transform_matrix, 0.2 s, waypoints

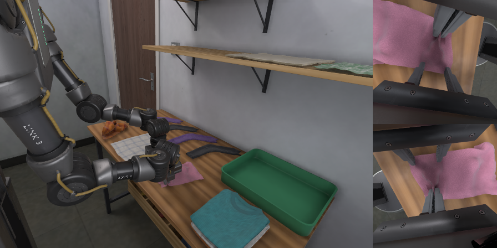R 459 -64 19, 14 33 -93, 99 -5 14, 3. L 460 20 21, 0 -3 -100, -99 12 0, 49. Base. Camera 183 -663 585, 47 78 -41, 87 -49 5
right matrix: -0.001 0.989 0.145 0.459 0.941 -0.048 0.334 -0.064 0.338 0.137 -0.931 0.019; gripper: 0.003
left matrix: -0.121 -0.993 -0.002 0.460 -0.992 0.121 -0.034 0.020 0.034 -0.002 -0.999 0.021; gripper: 0.049
base: 0.000 0.000 0.000

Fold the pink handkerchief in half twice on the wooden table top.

right matrix: -0.001 0.989 0.146 0.459 0.941 -0.049 0.334 -0.064 0.338 0.137 -0.931 0.019; gripper: 0.001
left matrix: -0.122 -0.993 -0.003 0.461 -0.992 0.122 -0.032 0.020 0.032 -0.001 -0.999 0.015
